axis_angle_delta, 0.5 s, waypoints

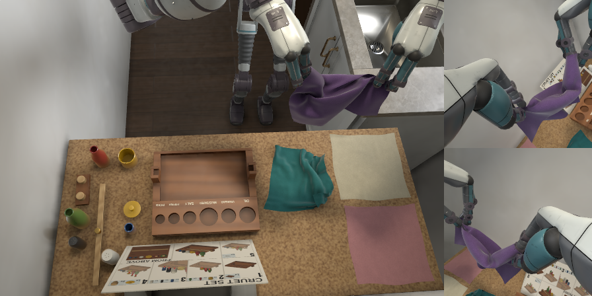R 766 -98 591, 20 40 -89, 95 13 28, 0, tips 19 46 153, 30 60 154, 6 62 154. L 791 75 603, 27 -12 -96, -85 43 -29, 0, tips 22 -43 153, 31 -60 154, 6 -58 153. Base. Camera 1215 -303 1214, -40 4 -91, 3 100 3

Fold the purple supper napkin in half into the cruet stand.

right position: 0.1 -0.3 0.2; rotation: -0.36 -0.03 -0.93 1.9; thumb: 0.4 1.4 -0.4; index: -0.1 -0.7 -0.3; middle: 0.0 -0.2 -0.1
left position: 0.1 -0.1 -0.1; rotation: -0.76 0.64 -0.10 0.1; thumb: 0.1 -1.2 -0.3; index: -0.1 1.0 -0.4; middle: 0.0 0.2 -0.1
base: 0.0 0.0 0.0
